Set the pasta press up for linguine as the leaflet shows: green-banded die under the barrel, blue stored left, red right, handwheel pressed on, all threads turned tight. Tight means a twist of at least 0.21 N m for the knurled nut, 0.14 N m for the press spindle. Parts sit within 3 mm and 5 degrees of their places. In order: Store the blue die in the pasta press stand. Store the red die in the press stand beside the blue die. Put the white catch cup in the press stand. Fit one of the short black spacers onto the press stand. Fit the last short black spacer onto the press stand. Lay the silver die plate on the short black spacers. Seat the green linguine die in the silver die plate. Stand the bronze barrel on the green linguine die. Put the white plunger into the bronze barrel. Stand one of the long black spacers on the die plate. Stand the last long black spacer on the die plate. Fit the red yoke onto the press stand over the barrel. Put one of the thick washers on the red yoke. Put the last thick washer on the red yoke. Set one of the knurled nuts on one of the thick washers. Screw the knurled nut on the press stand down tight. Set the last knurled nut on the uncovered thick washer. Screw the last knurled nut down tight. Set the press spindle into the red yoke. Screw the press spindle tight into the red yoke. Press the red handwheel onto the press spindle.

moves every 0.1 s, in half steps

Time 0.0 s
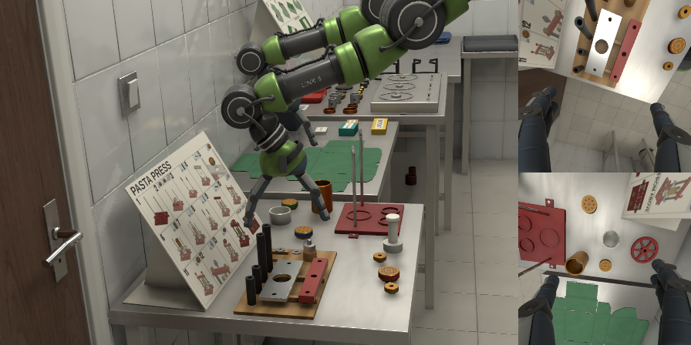C519 R505635707500600500400500502126t500425646i512574647m488574647e569549701 L501635581500600500600500498126t500575645i512426647m488426647e563544583

R506496500 L506496500t500499500i500501500m500501500
R507498506501496502500 L511498507500506500500t500491500i500509500m500509500
R509502518501490502500 L516500515500514500500t500488500i500512500m500512500
R514508544500476504500 L525508533501530502500t500489500i500511500m500511500
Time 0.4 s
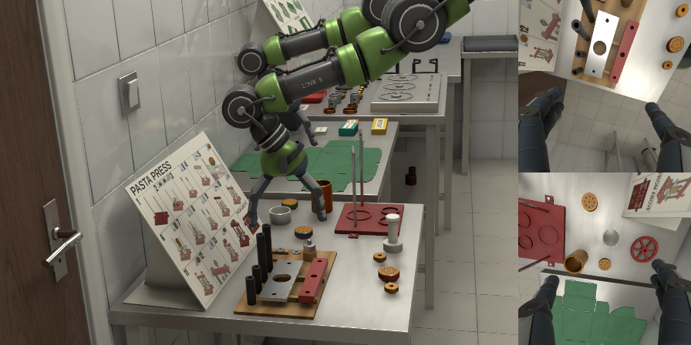C519 R505636708499600500400499498126t500425646i512574647m488574647e569550701 L502636582500600500600500493113t500566646i512436647m488436647e564546583

R521512573498462507500 L531514548501544502500t500489500i500511500m500511500
R523512573498464507500 L526512541501538502500t500489500i500511500m500511500
R518506549500476504500 Lt500489500i500511500m500511500
R510502520 Lt500489500i500511500m500511500
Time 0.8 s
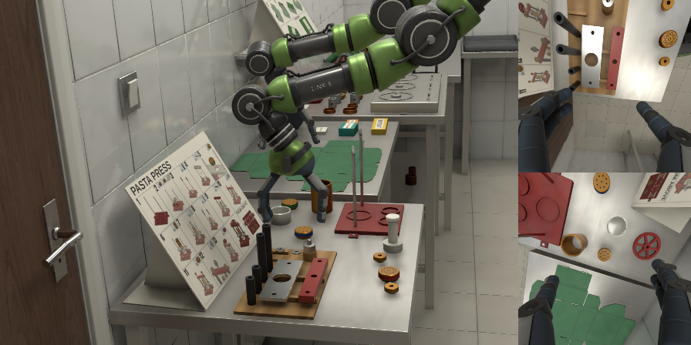C519 R508638719496600499402496480126t500425646i512574647m488574647e575556704 L505637589499600500597501475088t500553646i512448647m488448647e570553588

L504500499500502500500t500489500i500510500m500510500
L503500497t500487500i500510500m500510500
Lt500498500i500502500m500502500
Lt500489498i500509499m500509499
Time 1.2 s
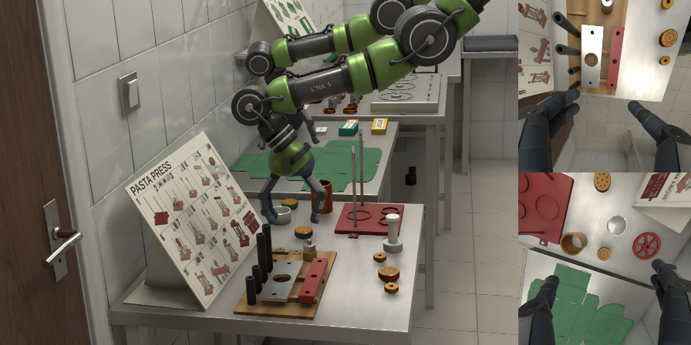C519 R507638719496600499402496479126t500425646i512574647m488574647e575556704 L505638588500600500597501474069t500543646i512457647m488457647e570553588

Lt500502500i500500499m500500499
R506496500
R506494500 Li500497500m500497500
R506494500
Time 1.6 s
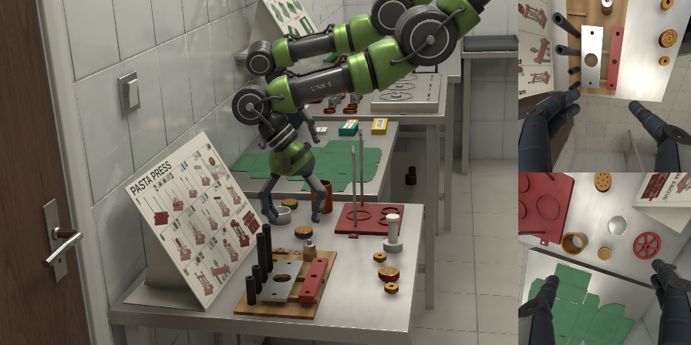C519 R508637719496600499402496480126t500425646i512574647m488574647e575556704 L505638589500600500597501474069t500544646i512458646m488458646e570553588

hold
hold
hold
R512502508499494503500 L509502507500508500500
R520506520500486506500 L516508515500518500500
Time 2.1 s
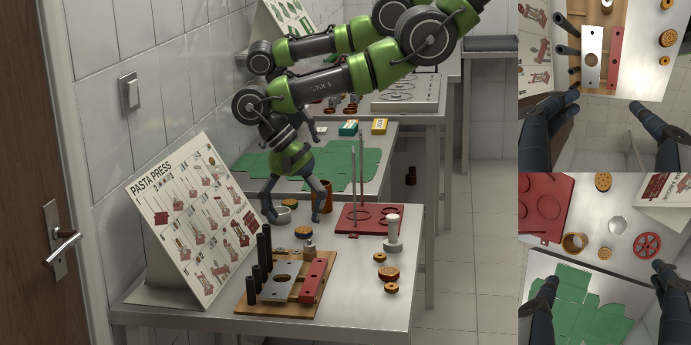C519 R508637719496600499402496479126t500425646i512574647m488574647e576557704 L505638589500600500596501473070t500544646i512457646m488457646e570553588

R541510540498472511500 L527520533500534500500
R563512560495462515500 L541532551501552502500
R592508581494456517500 L556540575501570502500
R612500593494458517500 L571544593498586501500
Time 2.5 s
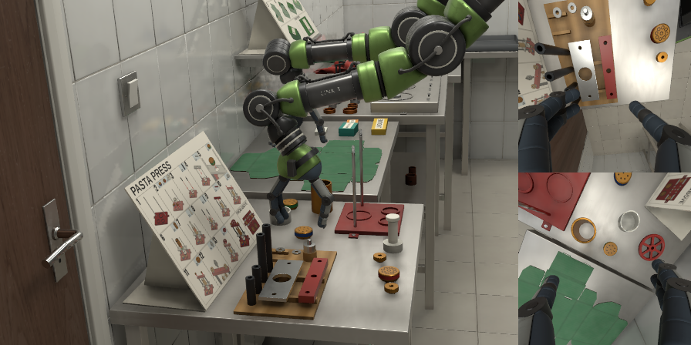C519 R517639728489599495409488461126t500425646i512574647m488574647e591569706 L510643596499600501586501449070t500544646i512457646m488457646e578560593

R627490593493466515500 L582542606498594501500
R632480589494476513500 L588538610500596500500
R633472582495484510500 L592532613500594500500
R632466579496488508500 L592528613500592500500
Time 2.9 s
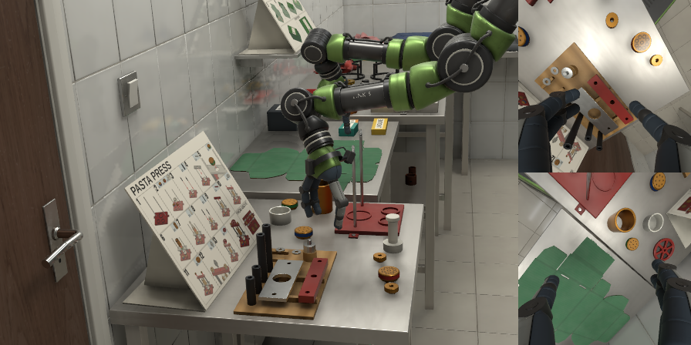C519 R538637744482598488418478447126t500425646i512574647m488574647e613579707 L524650615500600500546501411070t500544646i512457646m488457646e595571601

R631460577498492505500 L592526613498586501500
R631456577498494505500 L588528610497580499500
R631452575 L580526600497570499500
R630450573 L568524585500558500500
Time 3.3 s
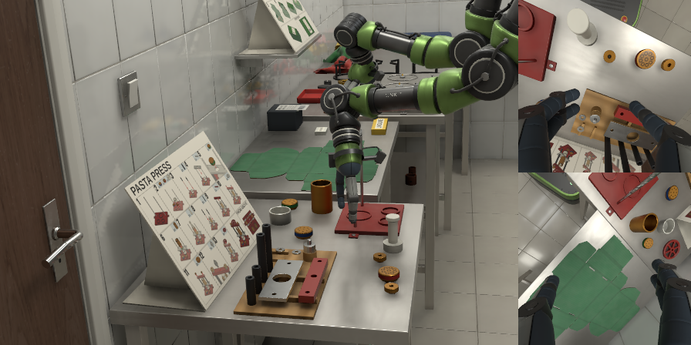C519 R560630758479597485421474444126t500425646i512574647m488574647e627583705 L539654634500600499499499400070t500544646i512457646m488457646e608576606

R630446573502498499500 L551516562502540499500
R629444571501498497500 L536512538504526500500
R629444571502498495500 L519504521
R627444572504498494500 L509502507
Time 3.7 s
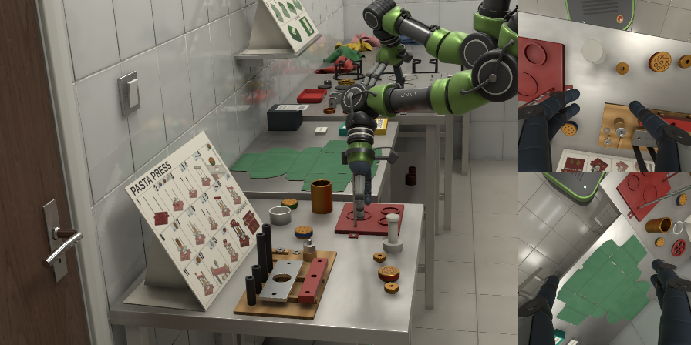C519 R582621770479597485422474443126t500425646i512574647m488574647e634583704 L546657643500600500480500402070t500544646i512457646m488457646e613577607

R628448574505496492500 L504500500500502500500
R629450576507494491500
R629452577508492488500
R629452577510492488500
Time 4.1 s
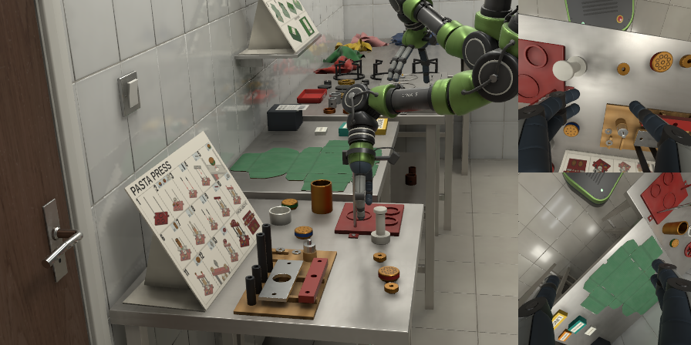C519 R603613784484598488423480440126t500425646i512574647m488574647e636583707 L546657643500600500479500402070t500544646i512457646m488457646e613578607

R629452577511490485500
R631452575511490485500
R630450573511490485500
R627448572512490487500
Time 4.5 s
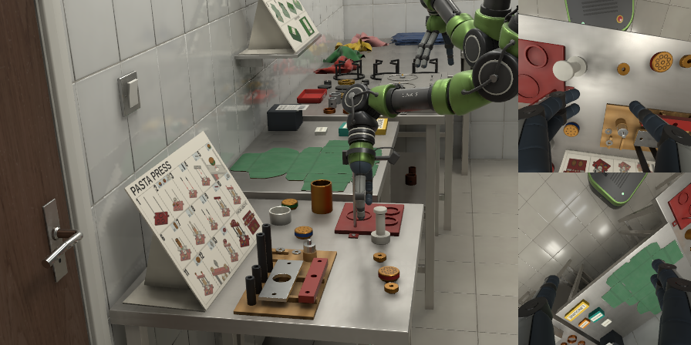C519 R625605797492599493425489435126t500425646i512574647m488574647e637582713 L546657643500600500479500402070t500544646i512457646m488457646e613578607

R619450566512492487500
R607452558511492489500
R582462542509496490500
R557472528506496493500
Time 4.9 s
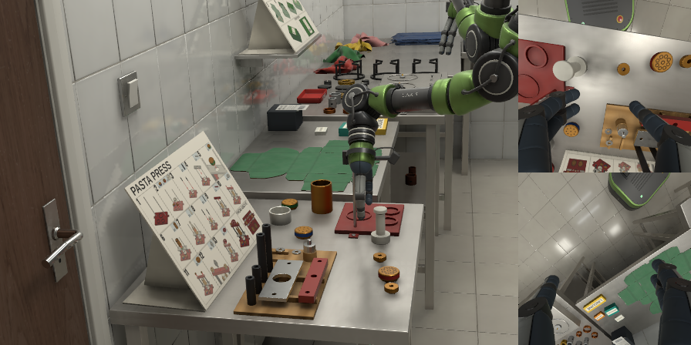C519 R644597808498600499428498431126t500425646i512574647m488574647e640581720 L546657643500600500479500402070t500544646i512457646m488457646e613577607

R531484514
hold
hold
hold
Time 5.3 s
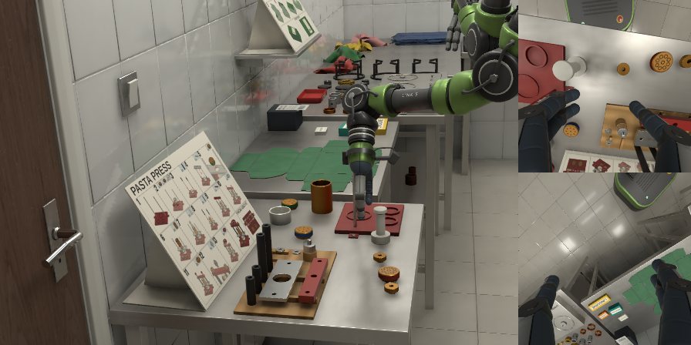C519 R647595810500600500428500430126t500425646i512574647m488574647e640580722 L546657643500600500479500402070t500544646i512457646m488457646e613577607

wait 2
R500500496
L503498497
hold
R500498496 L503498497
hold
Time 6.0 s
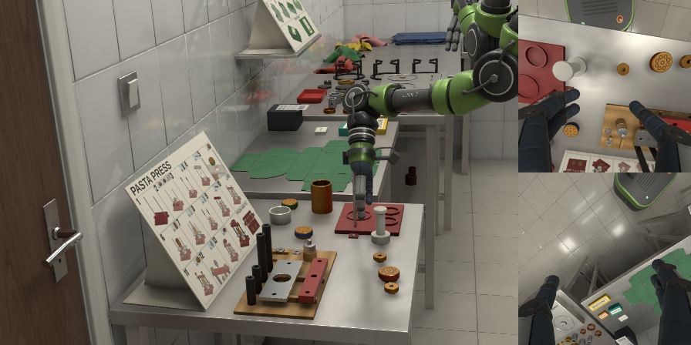C519 R647595809500600500428500430126t500425646i512574647m488574647e640580721 L546657643500600500479500402070t500544646i512457646m488457646e613578607

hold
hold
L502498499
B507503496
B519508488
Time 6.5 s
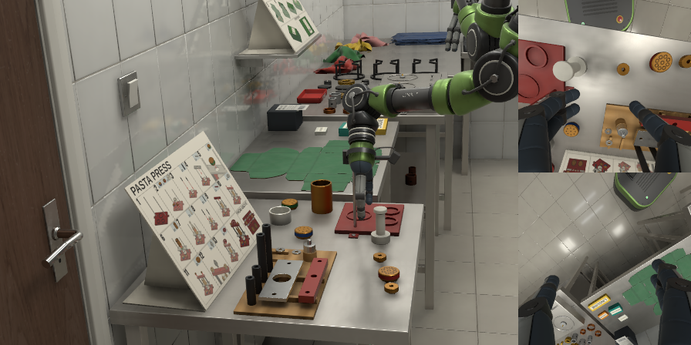C519 R647595809500600500428500430126t500425646i512574647m488574647e639581721 L546657643500600500479500402070t500544646i512457646m488457646e612578606

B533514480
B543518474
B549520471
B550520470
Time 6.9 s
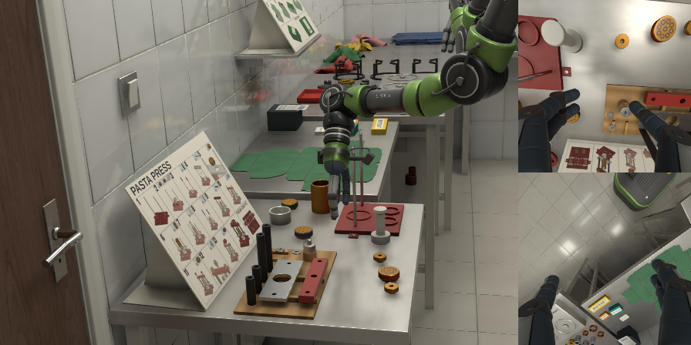C519 R642595802500600500423500436126t500425646i512574647m488574647e628581715 L529657645500600500472500404070t500544646i512457646m488457646e593578604

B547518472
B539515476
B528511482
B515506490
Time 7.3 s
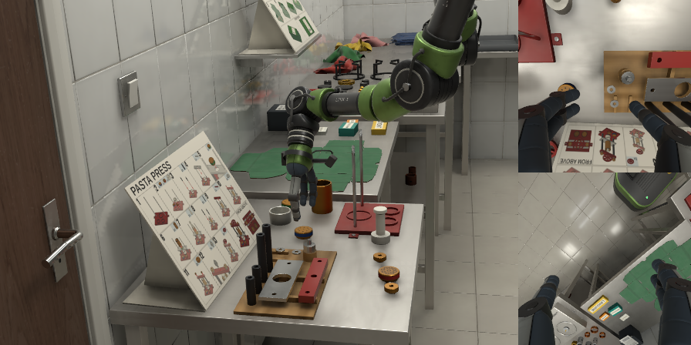C519 R635595797500600500419500442126t500425646i512574647m488574647e616580711 L511657648500600500465500406070t500544646i512457646m488457646e573578602

B508503494
B513503489
B526506480
B536508474
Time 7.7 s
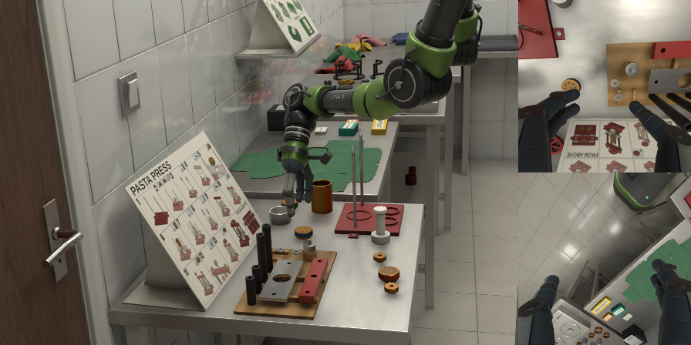C519 R639595796499600500417499445126t500425646i512574647m488574647e612580711 L508656652499600500461499408070t500544646i512457646m488457646e565578604

B537509474
B529507480
B514504491
hold
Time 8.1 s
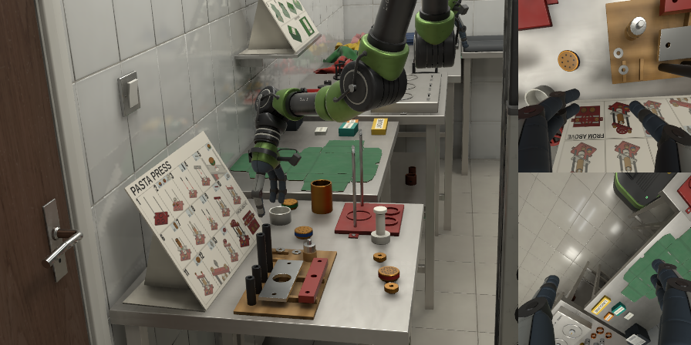C519 R629595795501600500414501450126t500425646i512574647m488574647e605581711 L492658658501600500456500410070t500544646i512457646m488457646e551578607

hold
hold
hold
hold
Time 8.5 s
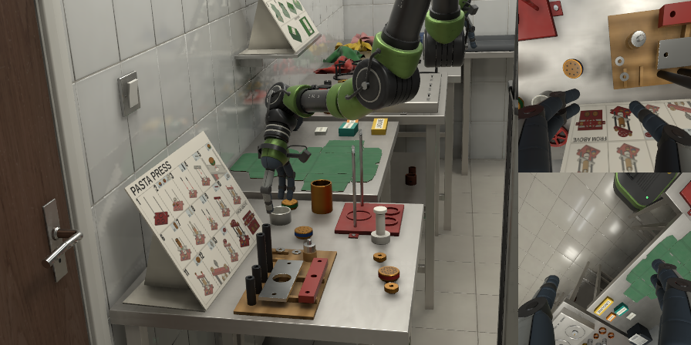C519 R636595794499600500414499450126t500425646i512574647m488574647e606580711 L497656658499600500456499410070t500544646i512457646m488457646e552578606

hold
hold
hold
hold
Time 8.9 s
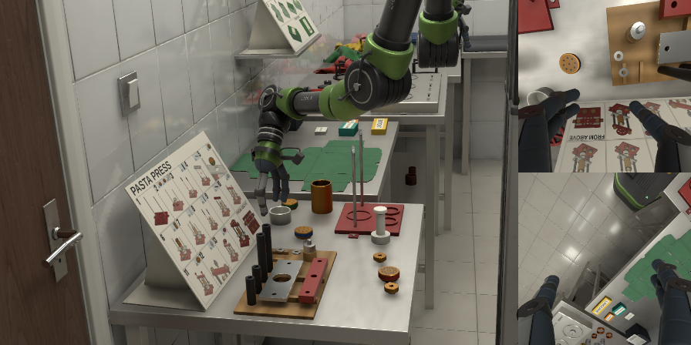C519 R632595795500600500414500449126t500425646i512574647m488574647e605581711 L494657658500600500456500410070t500544646i512457646m488457646e551578606

hold
hold
hold
R497498497 L503506503500506500500
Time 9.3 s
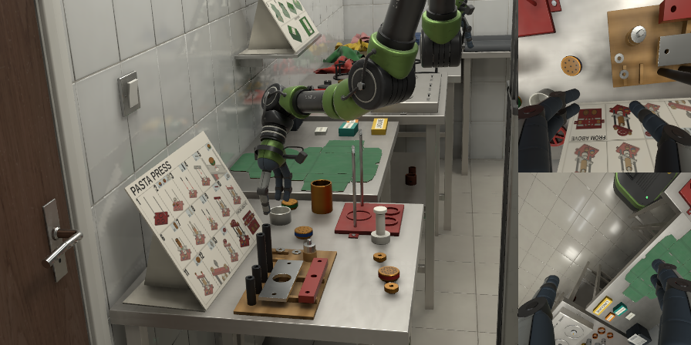C519 R634595795500600500414500450126t500425646i512574647m488574647e605581711 L495657658500600500456500410070t500544646i512457646m488457646e552578606

L515510511502514499500
L540518528502532499500
L561522543502548499500
L574524555500558500500
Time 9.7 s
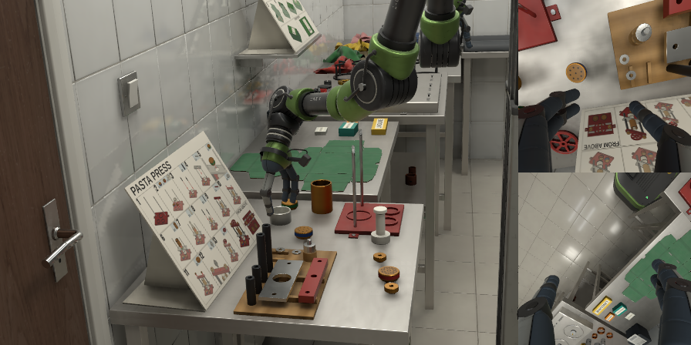C519 R633595795500600500414500450126t500425646i512574647m488574647e605581711 L500660662500600500443500418070t500544646i512457646m488457646e554578606

L576524559500560500500
L561520548500550500500
L544516533502536499500
L525508516502520499500
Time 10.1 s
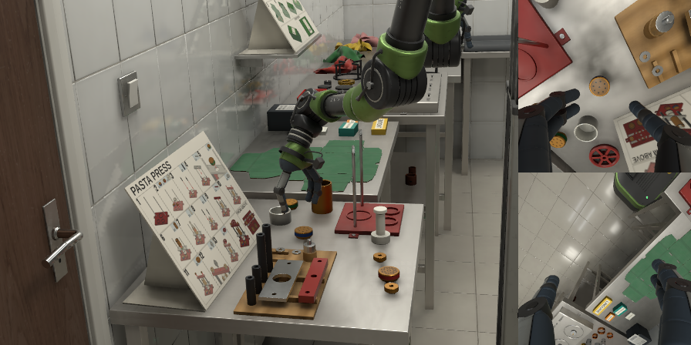C519 R634595795500600500414500450126t500425646i512574647m488574647e605581711 L511663671500600500421500439070t500544646i512457646m488457646e558578608

hold
hold
hold
hold
R502504499 L499504498
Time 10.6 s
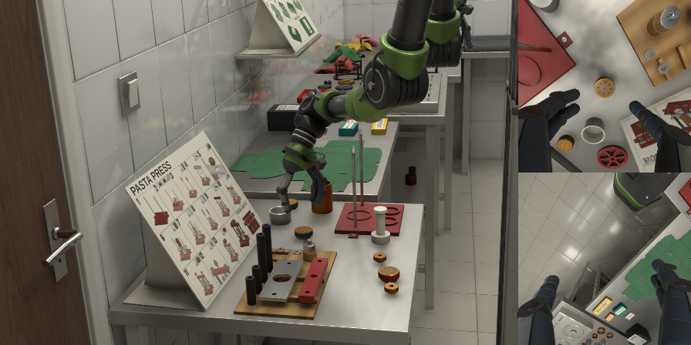C519 R633595795500600500414500450126t500425646i512574647m488574647e605581711 L512664672501600500418501442070t500544646i512457646m488457646e559579608

R501516497e501518502 L499518498e499516503
R501532497e501536502 L501534497e499536503
R501546497e501550502 L501546497e500550500
R501546497e501550504 L501546497e500550500
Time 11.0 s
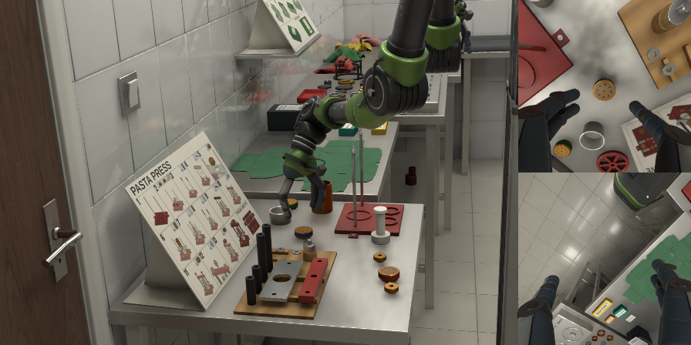C519 R633600795500600500414500450126t500425646i512574647m488574647e605585711 L512669672501600500418501442070t500544646i512457646m488457646e559583608

R501534497e501538502 L501534497e501538502
R503518497 L501518497e501522502
hold
hold
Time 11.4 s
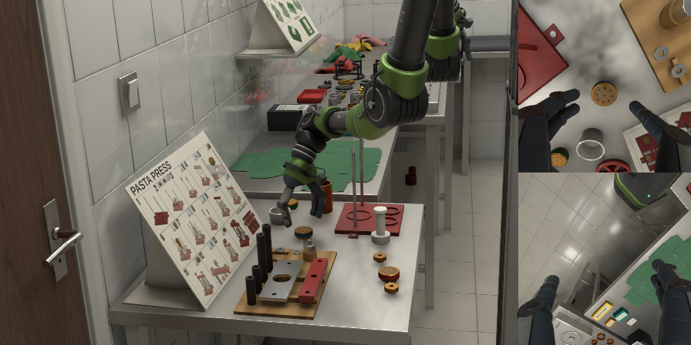C519 R634605795500600500414500450126t500425646i512574647m488574647e605590711 L512673672501600500418501442070t500544646i512457646m488457646e559588608

hold
hold
L502508499t500498499i500503500m500503500
L502516499t500496499i500505500m500505500
L502528499499502503500t500495499i500505500m500505500
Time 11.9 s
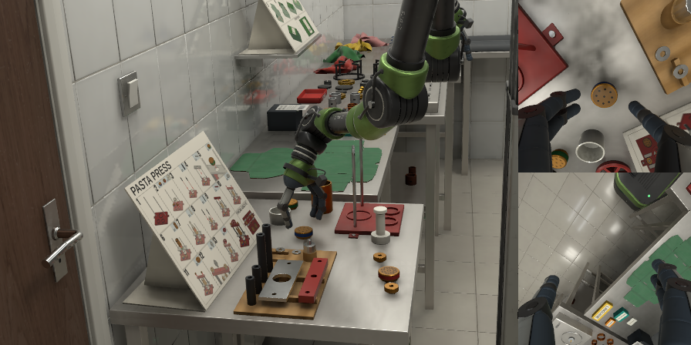C519 R634605795500600500414500450126t500425646i512574647m488574647e605590711 L512674672501600500419501442066t500542645i512459646m488459646e559588608

R501498497 L502536499t500495500i500505500m500505500
L501536497t500495500i500505500m500505500
L502528499t500495500i500505500m500505500
L501518497t500495500i500505500m500505500
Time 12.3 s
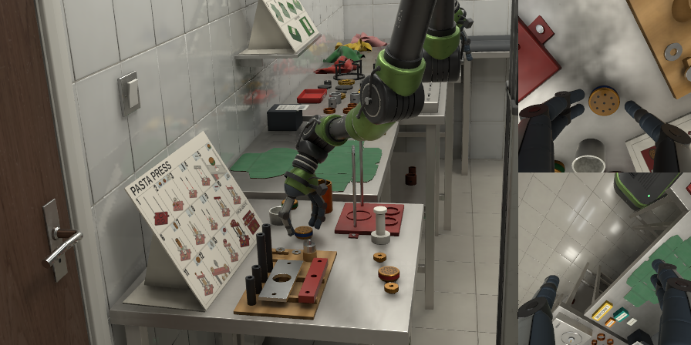C519 R634605795500600500414500450126t500425646i512574647m488574647e605590711 L512680672500600499418499443055t500537645i512465646m488465646e558587611

Lt500495500i500505500m500505500
Lt500495500i500505500m500505500
Lt500496500i500505500m500505500
Lt500496500i500505500m500505500
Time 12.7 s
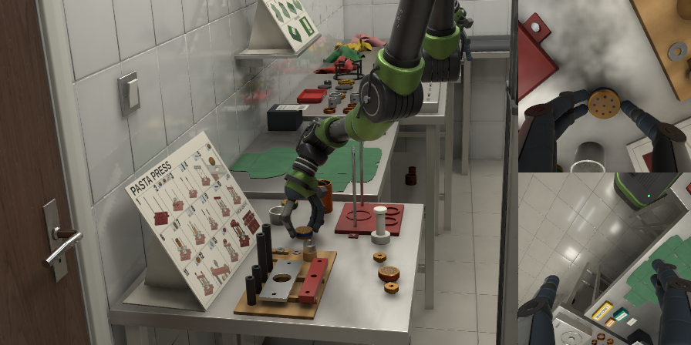C519 R634605795500600500414500450126t500425646i512574647m488574647e605590711 L512681672499600500418499443044t500531645i512470646m488470646e557586612

Lt500496500i500505500m500505500
Lt500501500i500499500m500505500
Lt500493499i500505499m500505499
L501492497t500485496i500511497m500510497
L501478497t500477492i500517495m500515495
L508458504502504499500t500479493
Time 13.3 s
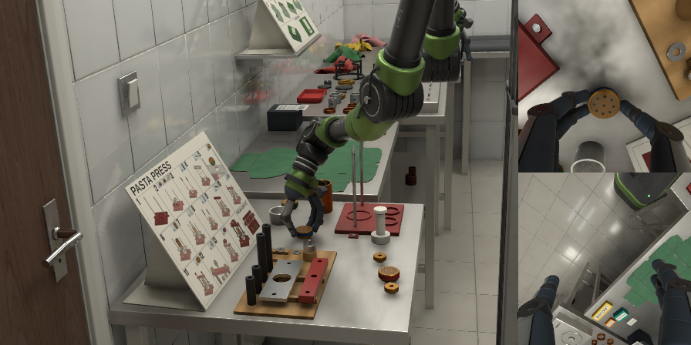C519 R634605795500600500414500450126t500425646i512574647m488574647e605590711 L512681672500600500418499443038t500528645i512472646m488473646e558587611

L519438510502510499500t500482494i500515496m500514496
L538418522501520497500i500516496m500516496
L558402536501532497500t500480493i500518495m500517495
L577392546500544496500
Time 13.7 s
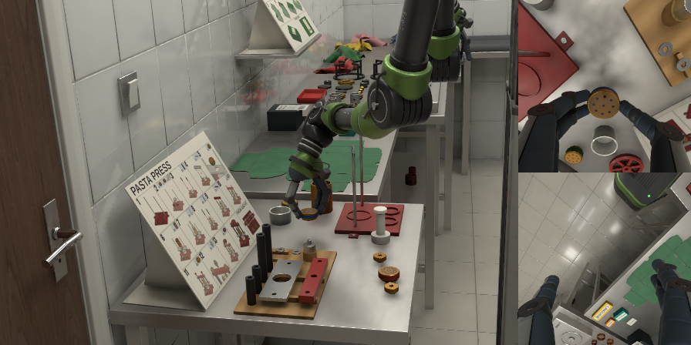C519 R634605795500600500414500450126t500425646i512574647m488574647e605590711 L517668676501600500413501451038t500527644i512472646m488473646e562589606

L590392552501550497500
L596404550500552500500t500480494
L598426538499548503500
L595454526498544505500
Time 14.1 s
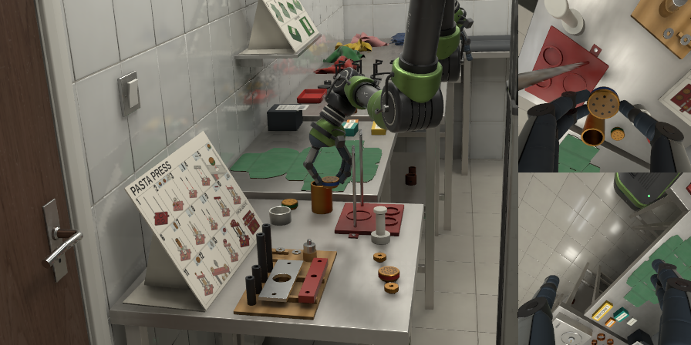C519 R634605795500600500414500450126t500425646i512574647m488574647e605590711 L533652685501600500402501479038t500527644i512472646m488473646e567590604

L595480514499538509500
L589506505499534509500
L586532496501532508500
L581558487500536504500
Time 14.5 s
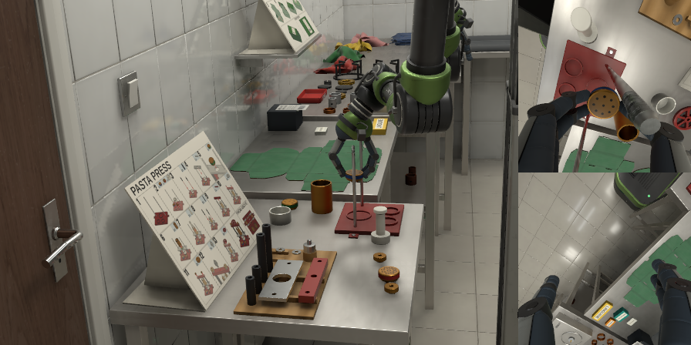C519 R634605795500600500414500450126t500425646i512574647m488574647e605590711 L548652686495600499400495500038t500527644i512472646m488473646e571591600

L580586474500544500500
L577600465498550494500
L570598463499552492500
L555582469499544492500
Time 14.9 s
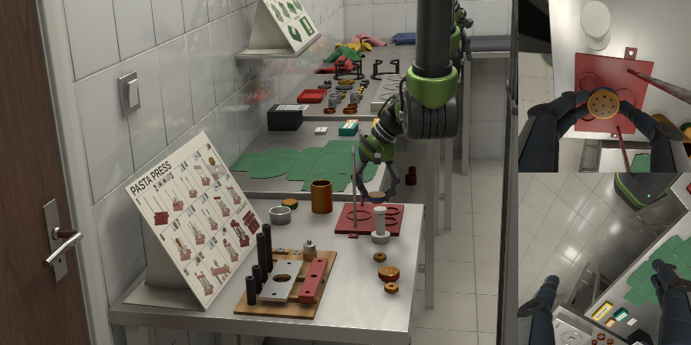C519 R634605795500600500414500450126t500425646i512574647m488574647e605590711 L561667682496600499404497527038t500527644i512472646m488473646e573593594

L538558477500532494500
L522534485500520496500
L512516491
hold
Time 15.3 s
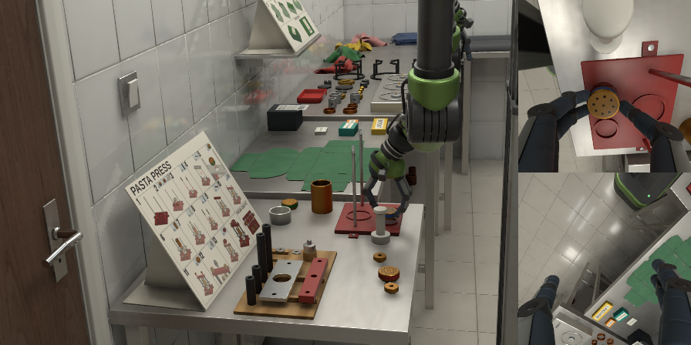C519 R634605795500600500414500450126t500425646i512574647m488574647e605590711 L566675679499600499409499541038t500527644i512472646m488473646e573593590

L501500497500502500500
hold
hold
L500500500
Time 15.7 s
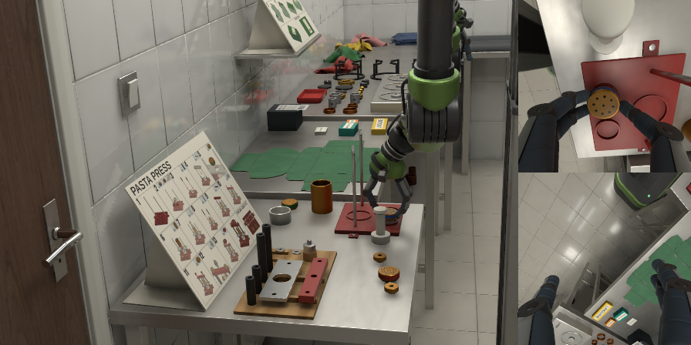C519 R634605795500600500414500450126t500425646i512574647m488574647e605590711 L566675679499600499409499542038t500527644i512472646m488473646e573593590

L498502501502500499500
L498506501
L498510501
L499514498
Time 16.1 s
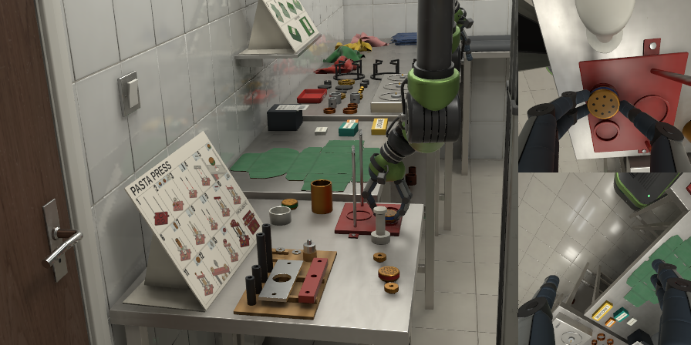C519 R634605795500600500414500450126t500425646i512574647m488574647e605590711 L566677680499600500409499542038t500527644i512472646m488473646e573593591

L501514497
hold
hold
hold
L499500498t500485496i500514497m500513497
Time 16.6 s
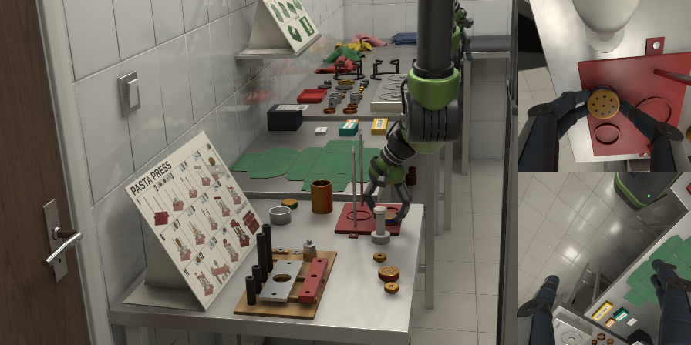C519 R634605795500600500414500450126t500425646i512574647m488574647e605590711 L566678680499600500409499542038t500527645i512472646m488473646e574593591

Lt500495499i500505499m500505499
Lt500501500i500499500m500499500
Lt500502500i500498500m500498500
Lt500503500i500497500m500497500
Lt500504500i500496500m500496500
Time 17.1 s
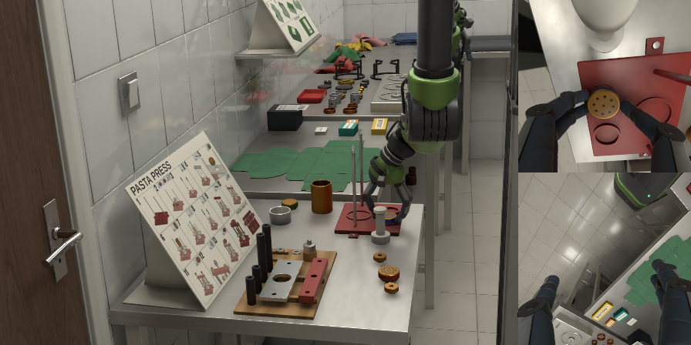C519 R634605795500600500414500450126t500425646i512574647m488574647e605590711 L566679680499600500409499542043t500530645i512470646m488471646e574593591

Lt500512500i500488500m500486500
Lt500512500i500488500
hold
Lt500505500
